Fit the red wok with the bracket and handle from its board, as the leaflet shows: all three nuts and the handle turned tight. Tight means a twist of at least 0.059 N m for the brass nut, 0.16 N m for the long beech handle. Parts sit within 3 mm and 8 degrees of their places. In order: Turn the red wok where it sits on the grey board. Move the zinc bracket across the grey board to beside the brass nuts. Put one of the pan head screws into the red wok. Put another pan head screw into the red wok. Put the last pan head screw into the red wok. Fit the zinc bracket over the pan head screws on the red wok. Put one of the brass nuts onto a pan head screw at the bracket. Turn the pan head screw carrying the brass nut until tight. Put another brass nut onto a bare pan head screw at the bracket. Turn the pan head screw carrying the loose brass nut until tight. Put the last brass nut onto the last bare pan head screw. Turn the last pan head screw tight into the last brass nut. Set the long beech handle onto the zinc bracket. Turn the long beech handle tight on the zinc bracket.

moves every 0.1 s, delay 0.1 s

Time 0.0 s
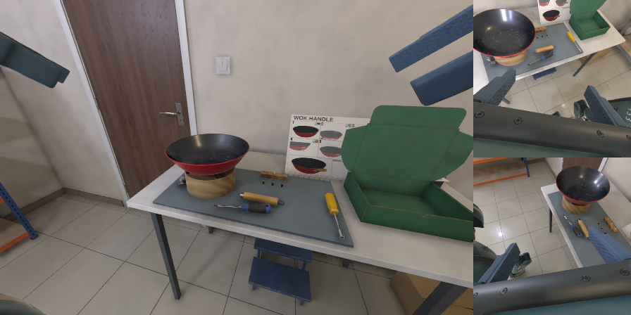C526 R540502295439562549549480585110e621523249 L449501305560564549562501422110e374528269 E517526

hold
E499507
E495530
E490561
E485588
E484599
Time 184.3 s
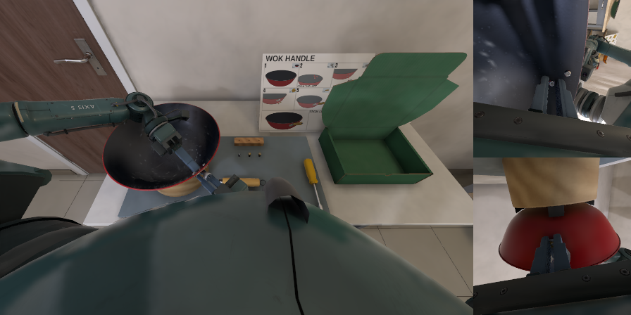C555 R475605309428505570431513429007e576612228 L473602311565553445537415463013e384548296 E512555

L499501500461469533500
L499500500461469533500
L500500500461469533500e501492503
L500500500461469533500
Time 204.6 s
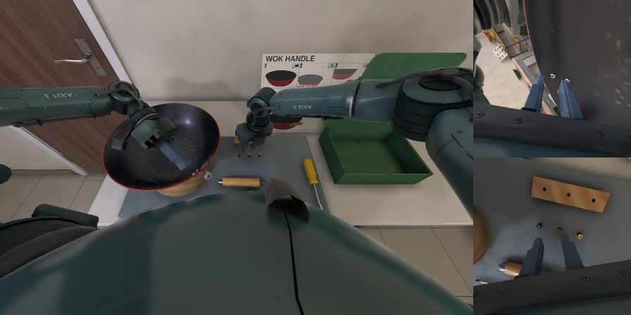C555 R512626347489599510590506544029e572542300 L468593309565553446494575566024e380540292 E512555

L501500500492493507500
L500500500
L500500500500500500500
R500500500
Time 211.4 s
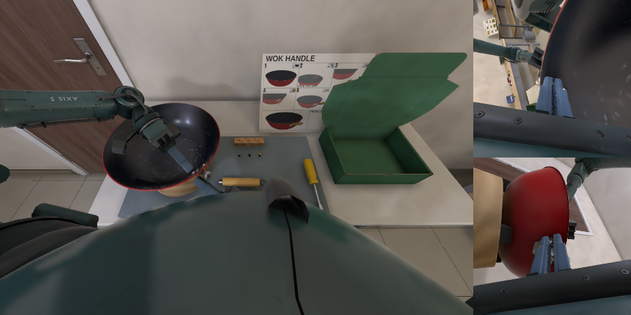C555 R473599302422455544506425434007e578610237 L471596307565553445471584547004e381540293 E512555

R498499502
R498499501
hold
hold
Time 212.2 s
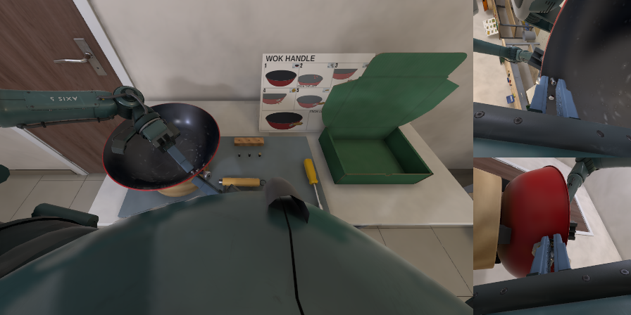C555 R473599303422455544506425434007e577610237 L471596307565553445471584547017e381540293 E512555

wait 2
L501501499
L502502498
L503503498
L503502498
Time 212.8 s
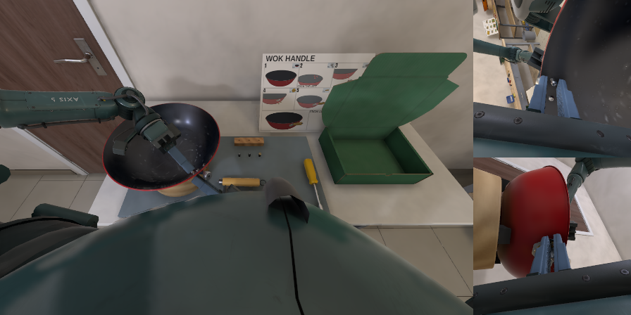C555 R473599302422455544506425434007e577610237 L471596307565553445471583547017e381540293 E512555

L502502498500501500500
hold
L501501499500501500500
L501501499500502500500
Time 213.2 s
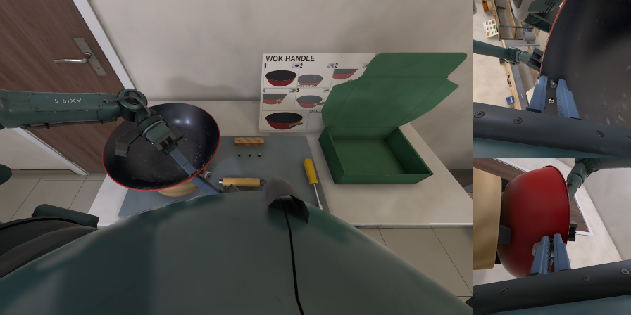C555 R473599302422455544506425434007e577610237 L472597306564553445472583547017e382540294 E512555

L501501499
L501501500500501500500
L501501499500501500500
L501501499500502500500
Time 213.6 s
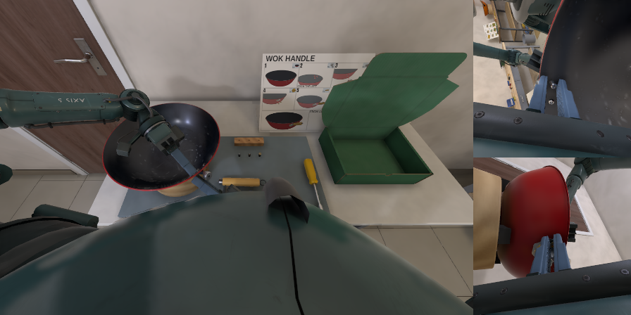C555 R473599302422455544506425434007e577610237 L473597306563553443473583548017e383540295 E512555

R500500500 L500500500500500500500
L500500500500500500500
hold
hold
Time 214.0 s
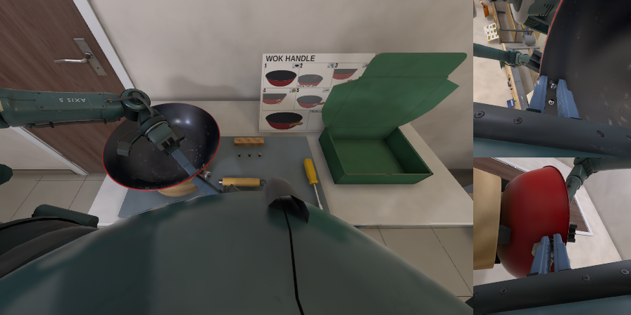C555 R473599302422455544506425434007e577610237 L473597306562553443473583548017e383541295 E512555

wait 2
L499498502500498499500
L498497503500496499500
R499500499 L498498502
L499499501
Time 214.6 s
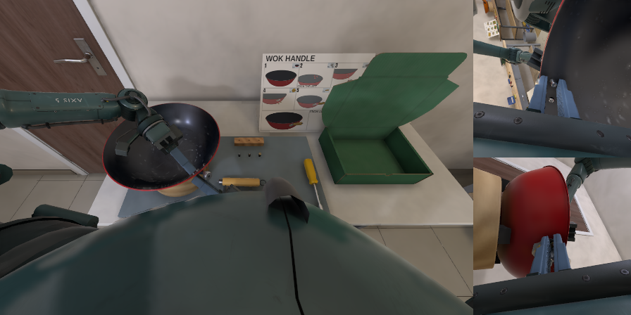C555 R473599302422455544506425434007e577610237 L472597306565553445472584547017e382540294 E512555

hold
hold
L500500500500500500483
hold
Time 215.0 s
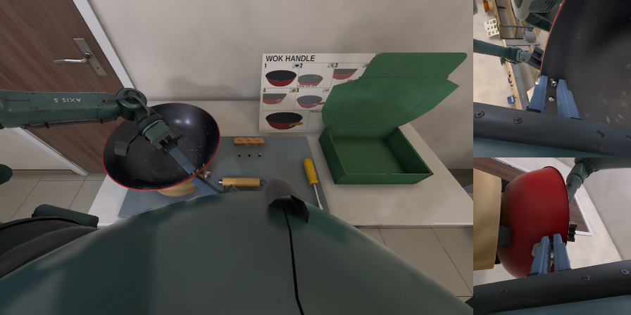C555 R472599302422455544506425434007e577610237 L472596306565553445472584547017e382540294 E512555

hold
hold
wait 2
L500500499516512487500
L500500499532525473500
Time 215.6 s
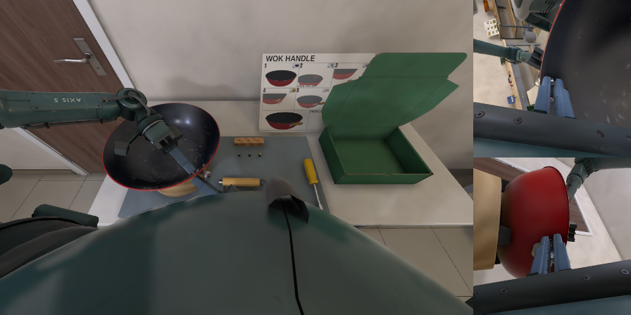C555 R472599302422455544506425434007e577610237 L472596307565553445472584547007e382540294 E512555

L500500500537530468500
L500500500538531468500
L500500501539531467500
R500500500 L500500501540531467500
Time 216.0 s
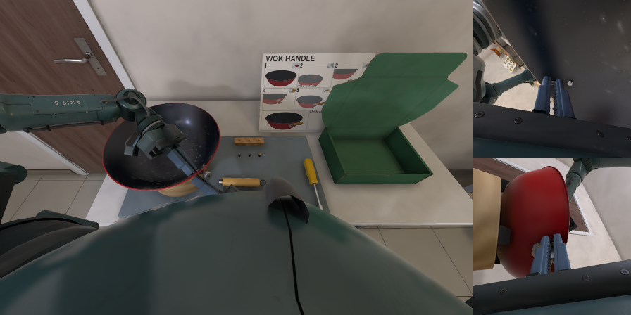C555 R472599302422455544506425434007e577610237 L472597306565553445530549582007e381543293 E512555

L501500501539531467500
L501500501539531467500e500501500
L501500501539530467500
L501500501539530467500
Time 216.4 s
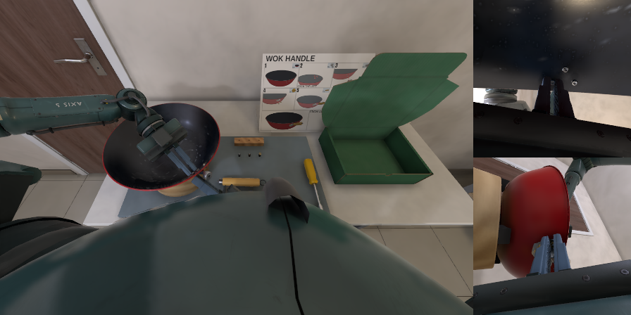C555 R473599302423455544506425434007e577610237 L472597306564553444574477563007e381545292 E512555

L501500501539531467500
L501500501539531466500
L501500501539531466500
L501500501539531466500
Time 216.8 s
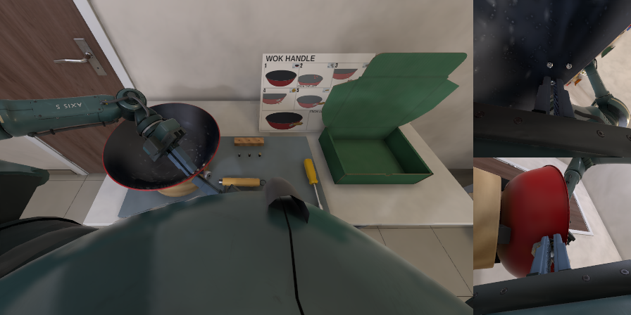C555 R473599303423455544506425434007e577610237 L472597306564553444563422499007e381547292 E512555

L502499501539530467500
L502499501539530467500
L502499500538531466500e499501499
L502499500539531466500
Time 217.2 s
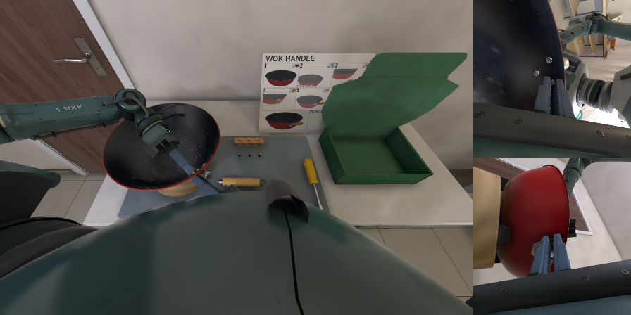C555 R473599303423455544506425434007e577610237 L472597306564554445507425434007e381549290 E512555

L502499500538531466500
L501499500539532466500
L502498500539531466500
L502498500539531467500
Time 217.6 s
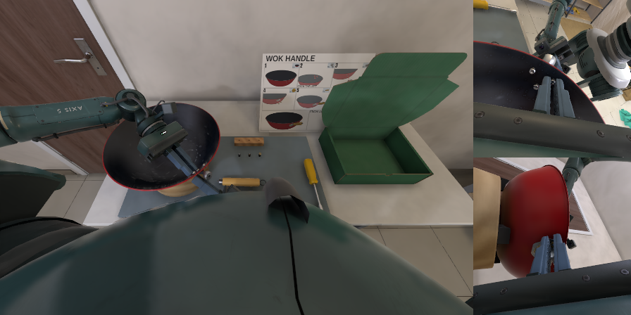C555 R473599302423454544506425434007e577610237 L472597306564553445445482418007e381550290 E512555

L501498499538531467500
L501499499539532466500
L501499500539532466500e500503499
L502499500536530469500
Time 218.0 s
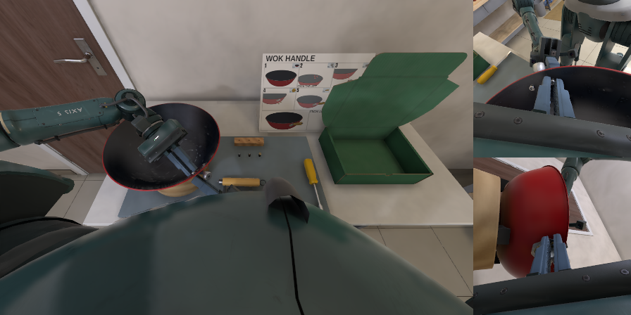C555 R473599302423454544507425434007e577610237 L472597306565553445424553462007e380553289 E512555

L501499500523518480500
L501499500508506492500
hold
hold
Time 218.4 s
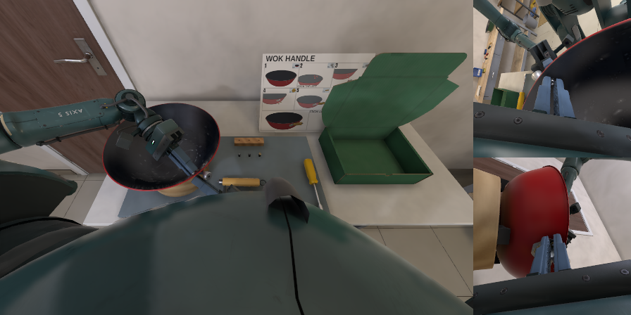C555 R473599302423454544507425434007e577610237 L472597306565553445440580506007e381554289 E512555

L501499500500500500510
L501499500500500500506
hold
hold
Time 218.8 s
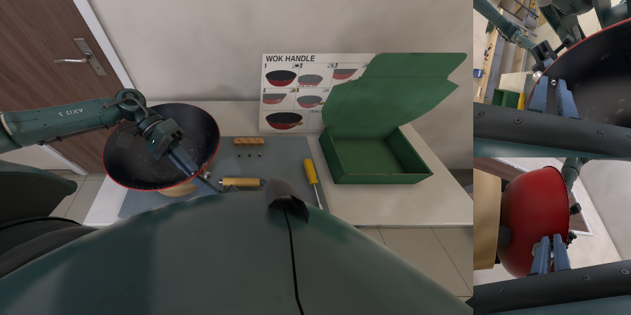C555 R472599302422455544506425434007e577610237 L472597306565553445440580506015e381554289 E512555

L500500499491493507500
L500501499475480520500
L500500500465472530500
L500500500462469532500
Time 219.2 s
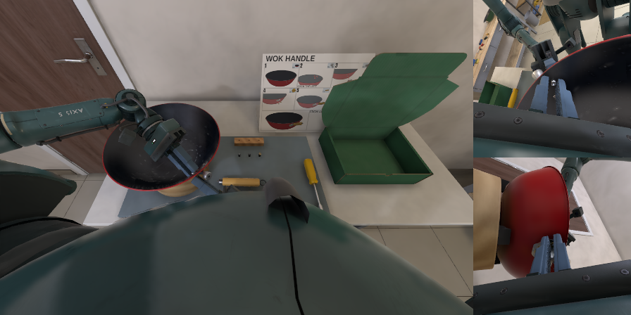C555 R472599302422455544506425434007e577610237 L472597306565553445430570485013e381553289 E512555

L501500500461469532500e500493503
L500500500460468533500
L500500500460469533500
L500500500461469533500
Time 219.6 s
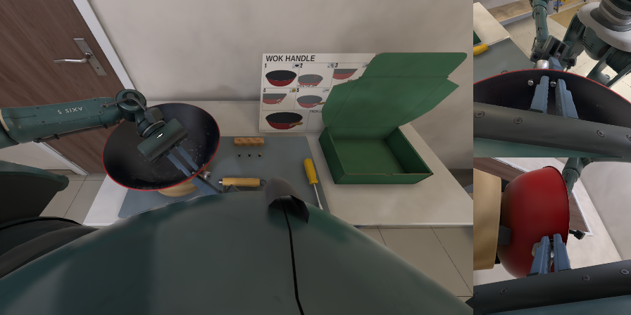C555 R473599302422455544506425434007e577610237 L472597306565553445432508427013e381551290 E512555

L500500500462469533500
L500500500461468533500
L500500500461469533500
L500500500461469533500
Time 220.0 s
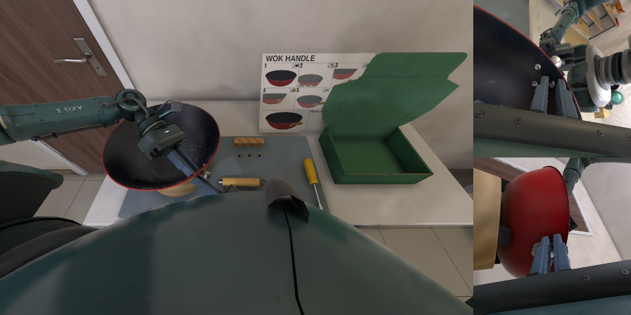C555 R472599302422455544506425434007e577610237 L472597306565553445484439422013e381549290 E512555

L500500500461469533500
L499500500461469533500e500493502
L500500500461468533500
L500500500461468533500
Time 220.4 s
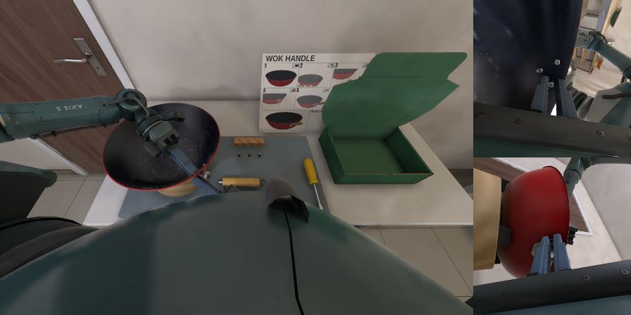C555 R473599302422455544506425434007e577610237 L472597306565553445547416474013e381547291 E512555

L500500500461469532500
L500500500461469532500
L500500500461469533500
L500500500461469533500
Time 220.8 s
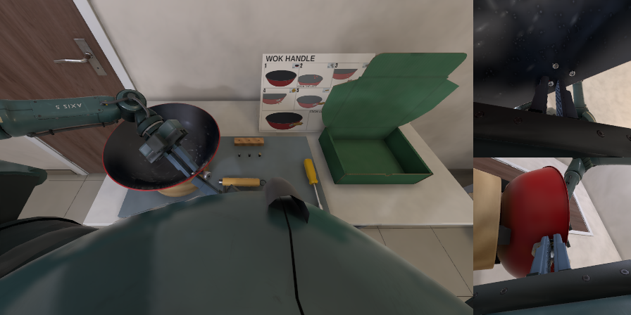C555 R472599302422455544506425434007e577610237 L472597306565552445576454546013e381546292 E512555

L500500500461469533500e501493503
L500500500461469533500
L500500500461469533500
L500500500461469533500
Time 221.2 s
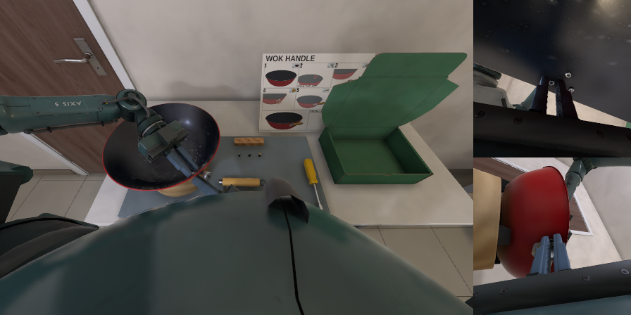C555 R472599302422455544506425434007e577610237 L472597306565553445549526583013e381543293 E512555

L500500500461469533500
L499500500461469533500
L499500500470476525487
L500500500485488513500
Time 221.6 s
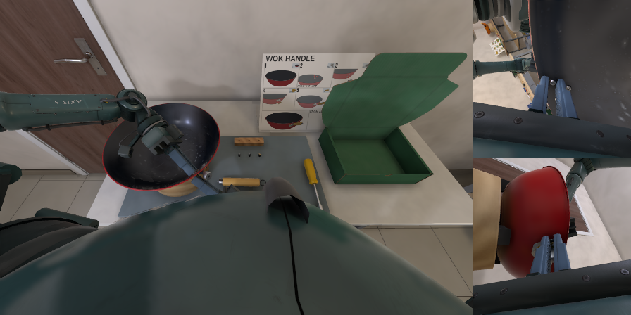C555 R472599302422455544506425434007e577610237 L472597306565553445486579560013e382542293 E512555

hold
hold
L500500500508507492500
L500500500524519480500
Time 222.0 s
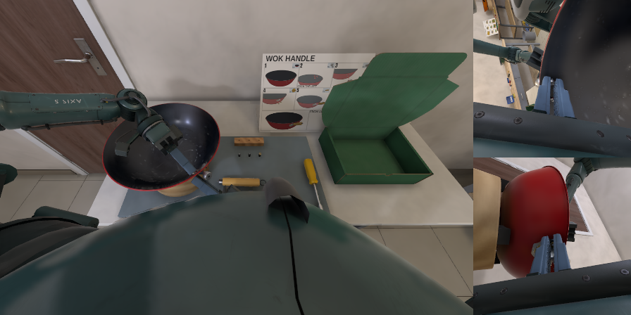C555 R473599302423455544507425434007e577610237 L472597306565553445471584547007e382541294 E512555

L500500500535528471500e499501499
L501500500539531467500
L501500500538531467500
L500500500538531467500
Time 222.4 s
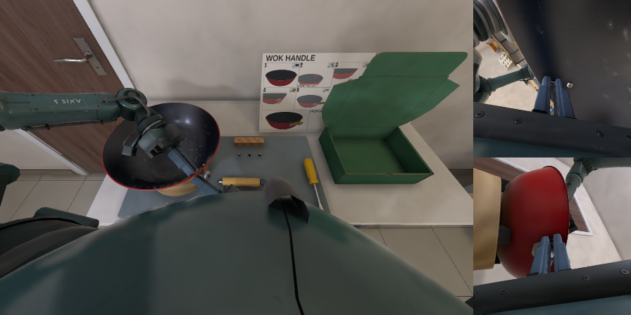C555 R473598302423455544506425434007e577610237 L472596306565553445523556580007e381542293 E512555

L500500500539531467500
L501500501539531466500
L501500501539531467500
L501500501539530467500
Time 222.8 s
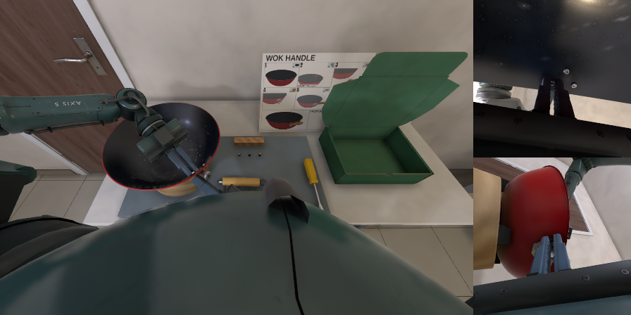C555 R473598302423455544506425434007e577610237 L472596306564553444571486569007e381544292 E512555

L501500501539531466500e499503498
L501500501539531467500
L501500501539530467500
L501500500539531466500
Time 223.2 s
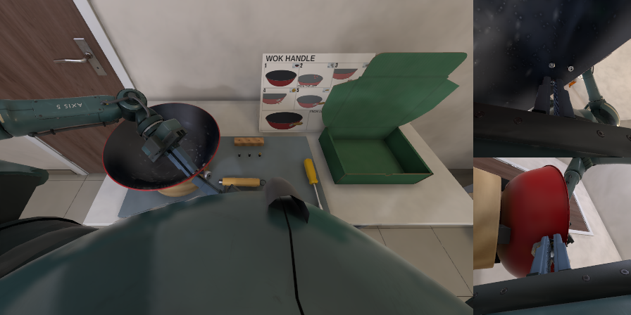C555 R473599302423455544506425434007e577610237 L472597306564553444568427508007e381547292 E512555

L501499500539531466500
L502499500539531466500e501503500
L502499500538531466500
L502499500539532466500
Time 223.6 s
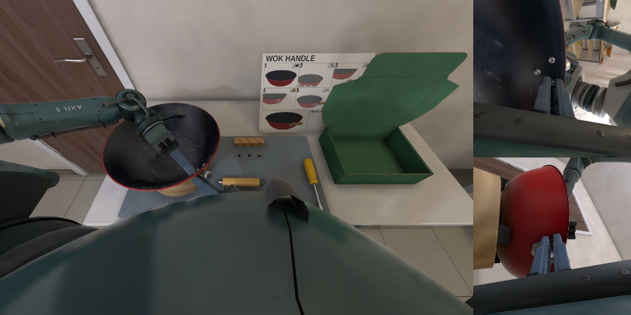C555 R473599302423454544506425434007e577610237 L472597306564553445515421441007e381548291 E512555

L502499500539531466500
L501499500539531466500
L501499500538531467500
L502499500539532466500e500502500
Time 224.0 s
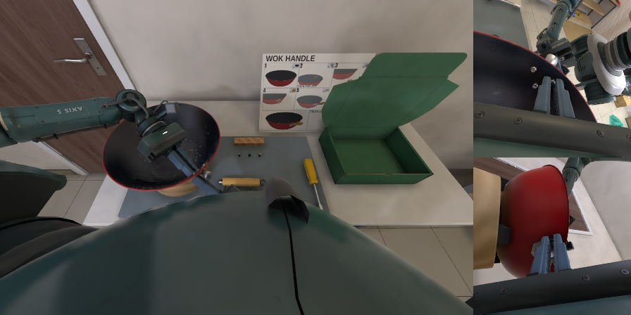C555 R473599302423454544506425434007e577610237 L472597306565553445452473417007e381551290 E512555

L502499500539532466500
L501499500538531467500
L501499499538531467500
L501499500539531466500
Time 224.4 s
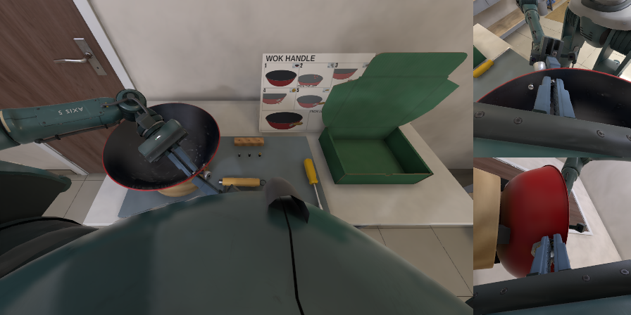C555 R473599302423454544506425434007e577610237 L472597306564553445423545454007e381552290 E512555

L501499500531524474500
L501499500515512487500
hold
L501499500500500499500
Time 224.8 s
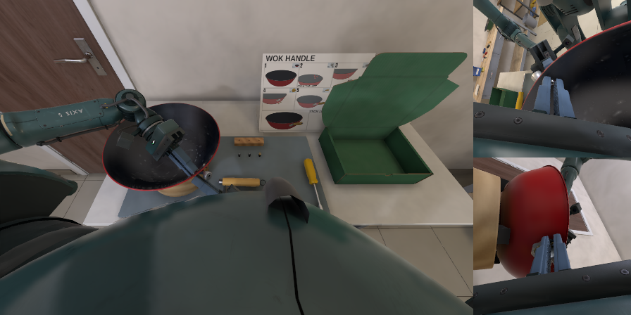C555 R473599302423454544507425434007e577610237 L472597306565553445439579505007e381554289 E512555

hold
hold
L501499500500500500510
L501499500500500500506
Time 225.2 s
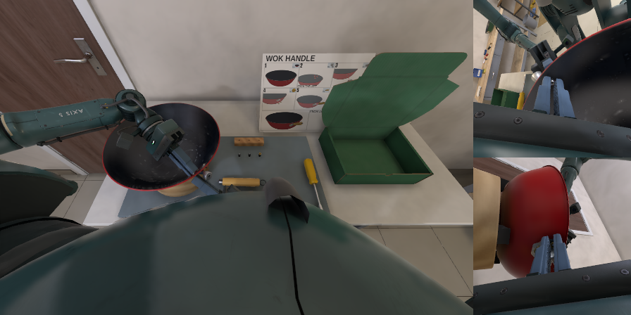C555 R473599302423454544507425434007e577610237 L472597306565553445440580506007e381554289 E512555

hold
hold
L500500500498498501500
L500500500485488512500
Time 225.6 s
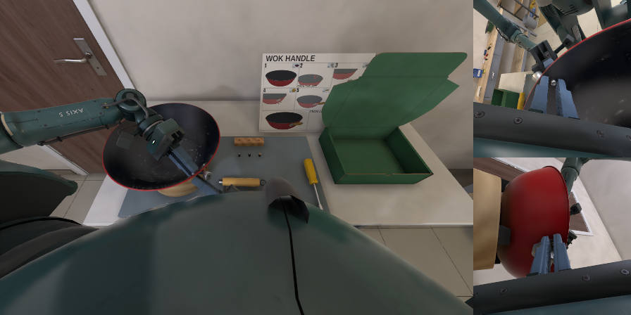C555 R473599302423455544506425434007e577610237 L472597306565553445440579506013e381554289 E512555

L500500500470476525500
L500500500463471531500e500493503
L500500500461469532500
L500500500461468533500
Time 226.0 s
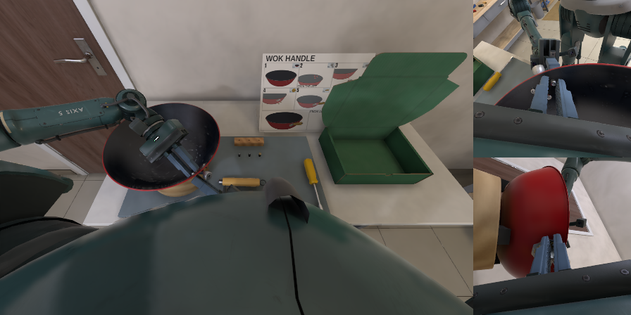C555 R473599302423455544506425434007e577610237 L472597306565553445424545454013e381552290 E512555

L499500500461469533500
L500500500461469533500
L500500500460468533500
L500500500461469533500
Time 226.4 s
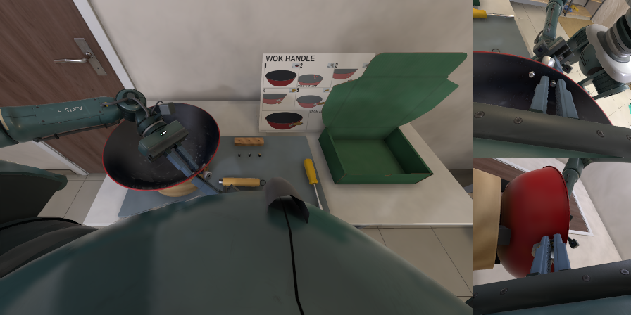C555 R472599302422455544506425434007e577610237 L472597306565553445452473417013e381550290 E512555

L500500500461469533500
L500500500461469533500e500494502
L500500500461468533500
L499500500461468533500
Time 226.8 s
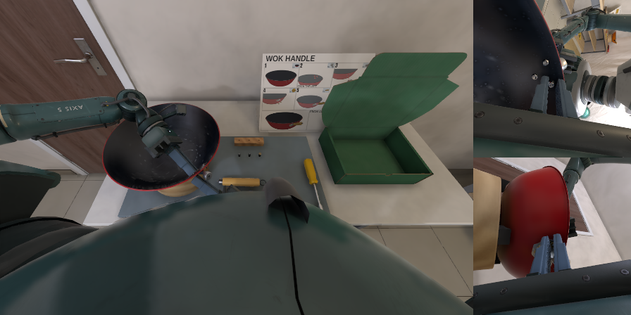C555 R472599302422455544506425434007e577610237 L472597306565553445515420441013e381549291 E512555

L499500500461469533500
L500500500461469533500
L501500500461469533500
L500500500461469533500e501494503
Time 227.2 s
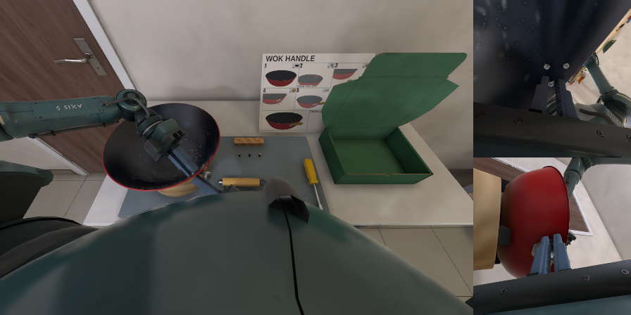C555 R472599302422455544506425434007e577610237 L472597306565553445567427510013e381547291 E512555

L500500500462469533500
L500500500461469533500
L500500500461468533500
L500500501461468533500
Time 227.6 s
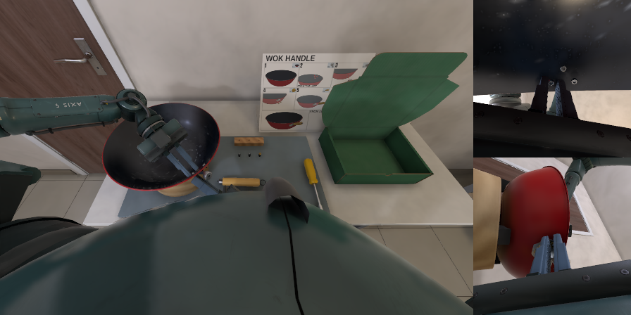C555 R472599302422455544506425434007e577610237 L472597306565553445570487570013e381545292 E512555

L499500500461469533500
L499500500461469533500e502492504
L500500500461469533500
L500500500461469533500
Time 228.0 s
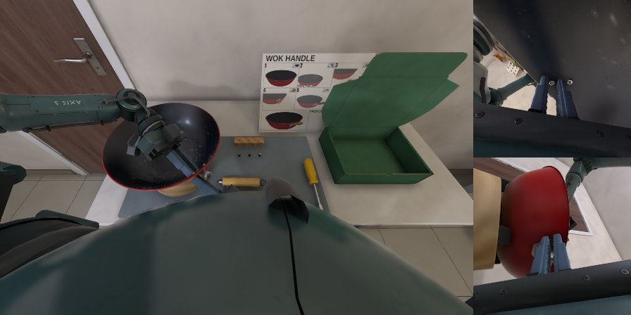C555 R473599302422455544506425434007e577610237 L472597306565553445521556580013e381542293 E512555

L500501500462470532487
L500500500476480520500
L500500500491492508500
hold
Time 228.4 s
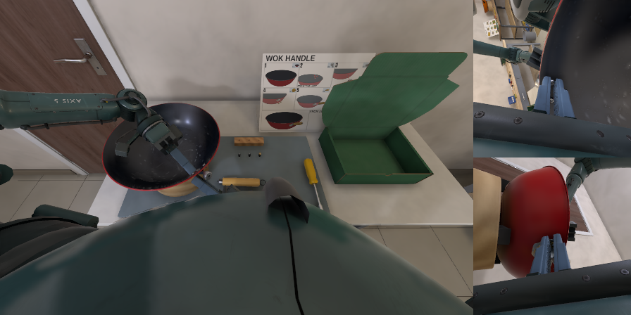C555 R473599302422455544506425434007e577610237 L472597306565553445472584547007e382540294 E512555

L500500500502502498500
L500500500514512487500
L500500500529523475500
L500500500537529469500
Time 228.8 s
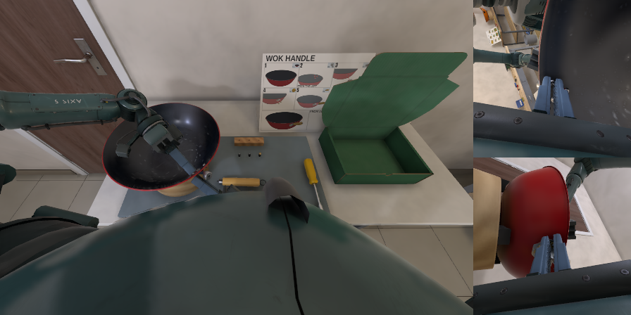C555 R473599302422455544506425434007e577610237 L472597306565552445488579561007e382541294 E512555

L500500500539531468500
L500500500539531467500
L500500500539531467500
L501500501539531467500e500501500
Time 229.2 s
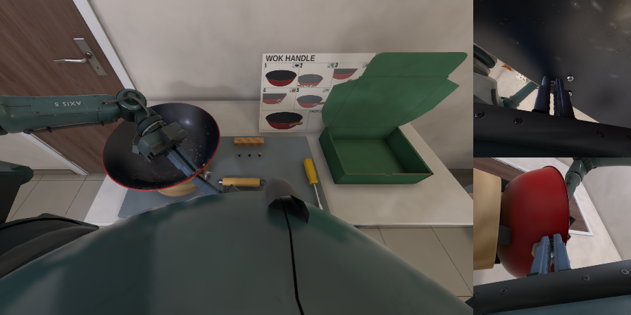C555 R473599302422455544506425434007e577610237 L472597306565552445550525583007e381544293 E512555

L501500501540532467500
L501500501539531467500
L501500501539531466500
L501500501539530467500
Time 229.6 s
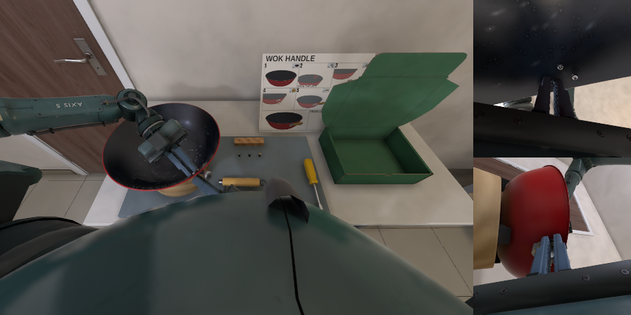C555 R473599302423455544506425434007e577610237 L472597306564553445576453544007e381545292 E512555

L501500501539530467500
L501500501539531466500
L501500501539531466500
L501499501539531466500
